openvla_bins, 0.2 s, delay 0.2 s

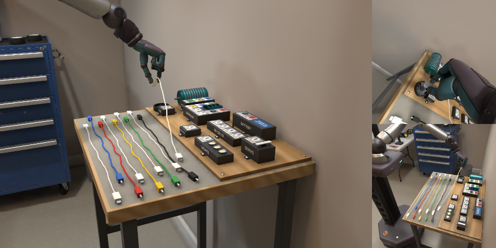R -105 -153 1182, 10 98 15, 92 -15 37, 2, tips 16 34 125, 16 56 126, 7 45 62, -10 43 56, -22 42 51. Base. Camera 1190, -2 -94 -34

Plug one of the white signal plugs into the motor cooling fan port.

136 131 116 102 133 118 0 127 125 130 127 131 130 128 128 128 128 128 128 128 128 128 128 128 128
